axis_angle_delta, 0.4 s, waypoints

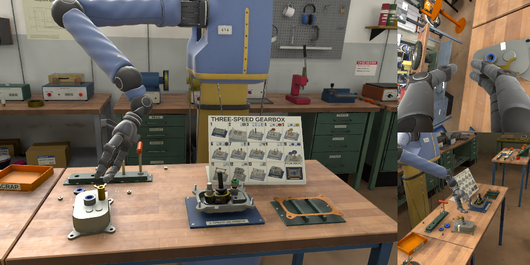R 847 -498 167, 71 -36 -60, -68 -13 -72, 28, tips 0 -26 177, 15 24 178, -15 25 178. Base. Camera 1659 -274 552, -95 6 -31, 6 100 2

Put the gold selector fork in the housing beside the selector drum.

position: 1.2 -1.5 0.1; rotation: 0.81 0.10 -0.58 29.3; gripper: 2.7; thumb: 0.0 0.1 -0.1; index: 0.0 0.0 0.0; middle: 0.0 0.0 0.0
base: 0.0 0.0 -0.1
